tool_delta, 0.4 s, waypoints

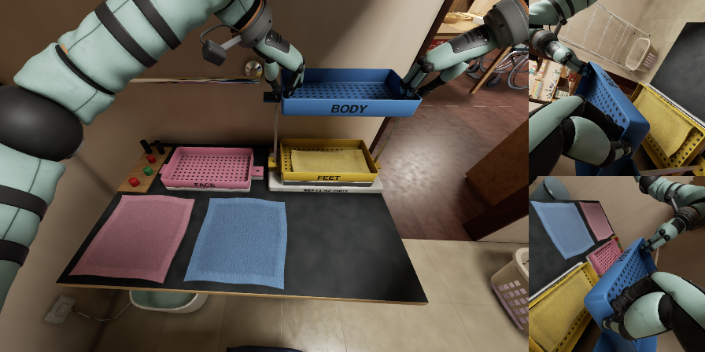R 286 184 365, 0 95 30, -100 -2 4, 0, tips 14 37 104, 18 46 105, 7 46 105. L 32 183 374, 0 95 30, -100 -2 4, 0, tips 13 -34 104, 18 -43 106, 5 -44 104. Base. Head 3 32. Camera 470, -1 75 66, 100 2 0

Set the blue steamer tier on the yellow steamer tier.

R498490500501500500500t506534478i497476486m498485492 L498490500500499500500t506466478i496528483m500510494 B500500500 E500499
